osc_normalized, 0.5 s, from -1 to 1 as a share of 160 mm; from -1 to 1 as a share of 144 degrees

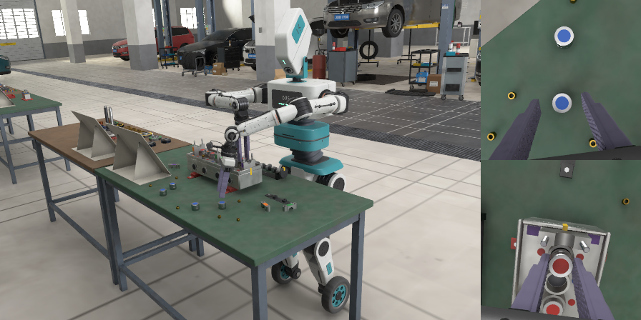R 416 -32 153, 0 0 -100, 100 -1 0, 33. L 644 77 78, 21 -13 -97, -51 -86 0, 60. Base. Camera 1667 1447 763, -61 -73 -30, -76 65 -5

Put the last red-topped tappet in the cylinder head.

[0.001, -0.001, -0.072, 0.000, 0.000, 0.000, 0.63, 0.000, 0.000, 0.000, 0.000, 0.000, 0.000, 0.06, 0.000, 0.000, 0.000]
